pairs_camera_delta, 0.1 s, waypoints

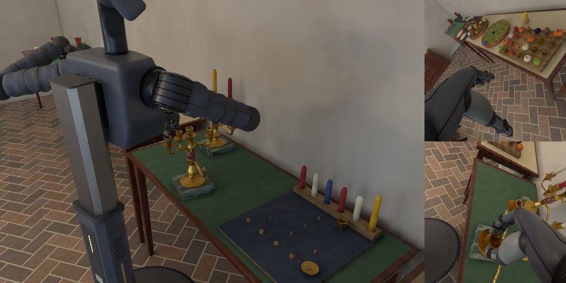R -183 -12 1410, 5 98 21, -13 -20 97, 26, tips 16 26 124, 24 66 125, 6 68 125, -10 42 56, -22 42 51. L -631 -277 1615, 3 89 45, 19 44 -88, 96, tips 15 12 123, 21 -106 124, 4 -106 125, -13 -107 122, -28 -104 102. Camera 889, -3 -89 -45

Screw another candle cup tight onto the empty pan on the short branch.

R: position x=+3 y=-1 z=+0 rotation rx=+0.1 ry=+3.5 rz=+1.0 grip=-14 thumb thumb_x=-1 thumb_y=+12 thumb_z=-3 index index_x=-1 index_y=-6 index_z=-2 middle middle_x=-1 middle_y=-7 middle_z=-3 ring ring_x=+0 ring_y=+2 ring_z=-1 little little_x=+1 little_y=-1 little_z=+0 | L: position x=+1 y=+0 z=+0
